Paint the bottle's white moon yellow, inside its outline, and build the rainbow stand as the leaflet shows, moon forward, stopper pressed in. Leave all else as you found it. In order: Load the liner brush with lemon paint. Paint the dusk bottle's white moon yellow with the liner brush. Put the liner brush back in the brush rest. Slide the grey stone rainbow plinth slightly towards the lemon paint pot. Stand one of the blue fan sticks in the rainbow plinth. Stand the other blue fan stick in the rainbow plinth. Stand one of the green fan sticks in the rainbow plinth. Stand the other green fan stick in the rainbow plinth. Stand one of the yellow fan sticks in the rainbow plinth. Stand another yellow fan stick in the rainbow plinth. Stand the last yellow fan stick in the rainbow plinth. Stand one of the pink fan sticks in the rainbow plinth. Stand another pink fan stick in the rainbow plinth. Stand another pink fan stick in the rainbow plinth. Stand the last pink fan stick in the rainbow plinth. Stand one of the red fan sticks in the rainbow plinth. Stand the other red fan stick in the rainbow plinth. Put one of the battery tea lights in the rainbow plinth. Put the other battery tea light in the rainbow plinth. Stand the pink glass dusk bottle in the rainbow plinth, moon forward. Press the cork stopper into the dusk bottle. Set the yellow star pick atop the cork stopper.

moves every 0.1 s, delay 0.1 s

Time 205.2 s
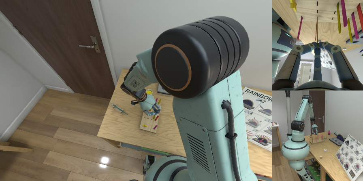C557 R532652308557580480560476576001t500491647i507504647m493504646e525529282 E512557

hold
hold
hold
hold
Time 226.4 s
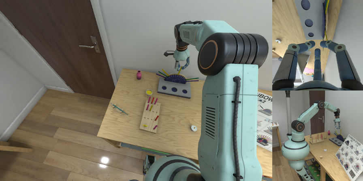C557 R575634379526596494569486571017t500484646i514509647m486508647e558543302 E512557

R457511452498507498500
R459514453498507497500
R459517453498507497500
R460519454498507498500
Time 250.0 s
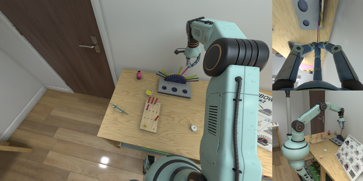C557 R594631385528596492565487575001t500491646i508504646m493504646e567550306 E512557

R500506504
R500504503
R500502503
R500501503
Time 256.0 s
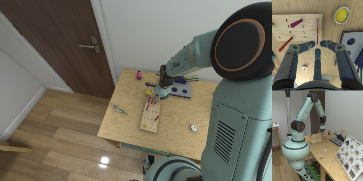C557 R539658335497600500571502571016t500484647i514508647m486508646e550525285 E512557

hold
hold
Rt500505500i495497500m504498500
hold
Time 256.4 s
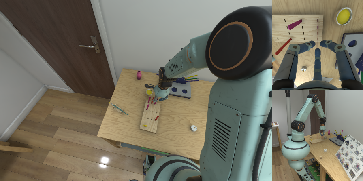C557 R539661335497600500570502571016t500484647i514508647m486508646e549526286 E512557

Rt500505500i495497500m504497500
Rt500505500i495497500m504497500
Rt500505500i495497500m504497500
Rt500506500i495497500m504498500
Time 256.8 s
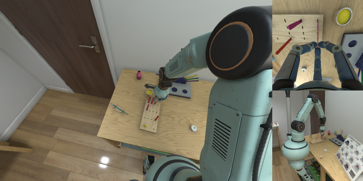C557 R539661335497600500570502571006t500489647i509506647m490506646e549526286 E512557

Rt500500499i499499499m504497500
Rt500503498i495496497m503498498
hold
Ri495497497m502500498
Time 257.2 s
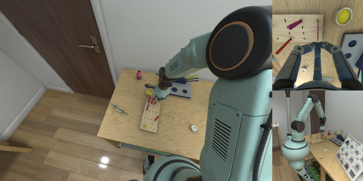C557 R539661335497600500570502571001t500491647i508505648m493504647e549526286 E512557

hold
hold
hold
R501491500
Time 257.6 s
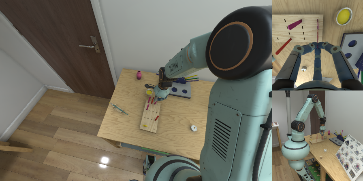C557 R539661335497600500570502571000t500492647i507505647m493504646e549526286 E512557

R501483500
R501481499
R501484500
R501491500
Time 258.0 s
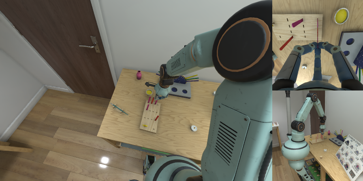C557 R539655335497600501570501571000t500492647i507505647m493504646e550523282 E512557

hold
hold
hold
hold
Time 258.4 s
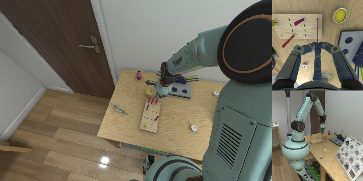C557 R540653335497600501570502571000t500492647i507505647m493504646e550522281 E512557

hold
Rt500504498i497496497m501499499
hold
R501498505500500499500
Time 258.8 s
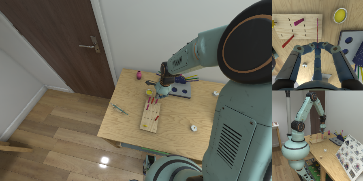C557 R540653335497600500570502571000t500492647i507505647m493504646e550522281 E512557

R503495515499500496500i496496498m502498499
R505492528499499491500
R508490541499498487500
R510487550498498484500
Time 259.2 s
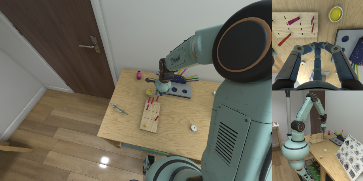C557 R541651341504600499570498572001t500492647i507505647m493504646e549524283 E512557

R511486554498499482500
R512485556498499481500
R512486556498498482500
R511486554498498482500
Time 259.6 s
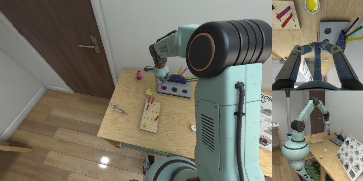C557 R546645364528596496565484574000t500492647i507505647m493504646e544536295 E512557

R511487552499499483500
R509489544499499485500
R507493532499499489500
R504496519500499493500
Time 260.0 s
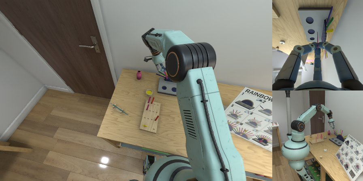C557 R551639385549587494559472576000t500492647i507505647m493504646e539557308 E512557

R502498508500499496500
hold
hold
hold
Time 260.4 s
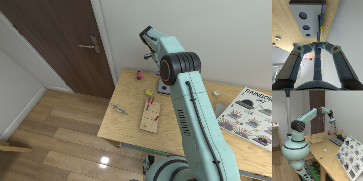C557 R552638390555583494556468576000t500492647i507505647m493504646e538565312 E512557

hold
hold
hold
R503503501501500499500
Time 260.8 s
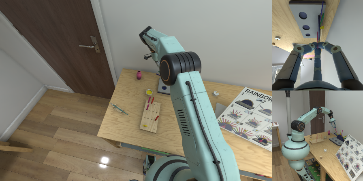C557 R552638390555583494556468576000t500492647i507505647m493504646e537565312 E512557

R506506503
R507507503501499499500
R507506503
R506506503
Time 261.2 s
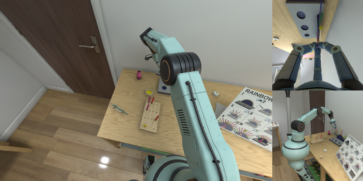C557 R554640391556583495555467576000t500492647i507505647m493504646e538566312 E512557

R506507503
R504505503
R502502503
R502501503
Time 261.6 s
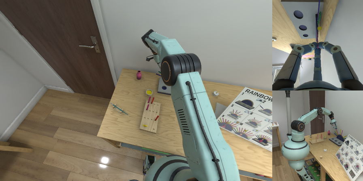C557 R557642392556582496555466576000t500492647i507505647m493504646e539568313 E512557

R502502502
R501502501
R501502501
R502503501
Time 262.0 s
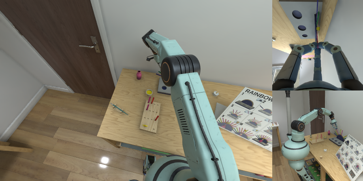C557 R557643393556582496555466576000t500492647i507505647m493504646e539569313 E512557

R503505500
R504506500
R506507501
R506508501
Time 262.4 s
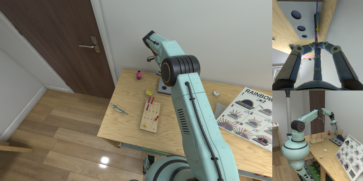C557 R559645393556582496555466577000t500492647i507505647m493504646e540570314 E512557

R506508500
R504505500
hold
R500501500
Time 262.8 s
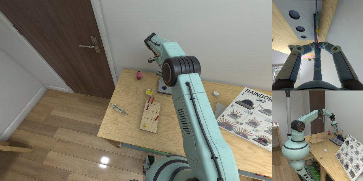C557 R561647394556582496555466576000t500492647i507505647m493504646e541571314 E512557

hold
hold
hold
hold
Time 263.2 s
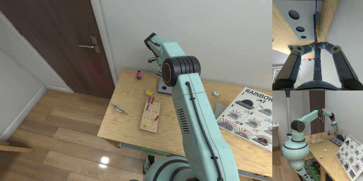C557 R561648394556582496555466576000t500492647i507505647m493504646e541571314 E512557

hold
Rt500502499i498497499m501499499
Rt500501500i500499500m501500500
Rt500498500i502501500m498501500
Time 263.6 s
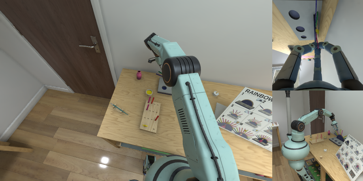C557 R561648394556582496555466576000t500492647i507505647m493504646e541571314 E512557

Rt500496500i503502500m496502500
Rt500492499i507504499m493504500
Ri506503499m495503500
Rt500496500
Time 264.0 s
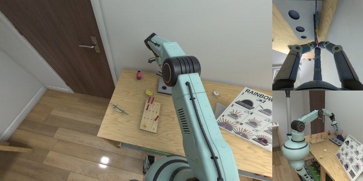C557 R561648394556582496555466576006t500489647i509506647m490505646e541571314 E512557

Ri501500500
R498497500
R492490500
R487486496500501500500
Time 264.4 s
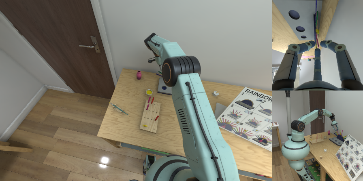C557 R561647394556582496555466576016t500484647i514509647m486508646e541571314 E512557

R483489487499503500500
R480495476499505500500
R475501464498507500500
R472504456498509501500
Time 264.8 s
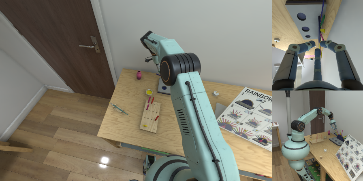C557 R554643388556582493558467575016t500484647i514508647m486508646e538565312 E512557

R471507453498510501500
R472509452497511500500
R473511453497511500500
R473512454497510500500
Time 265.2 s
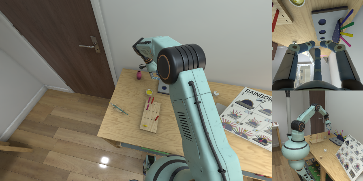C557 R542646368555582483568469567016t500484647i514508647m486508646e533554305 E512557

R474511456497509500500
R478510462497508500500
R484508472498507500500
R490505483498505500500
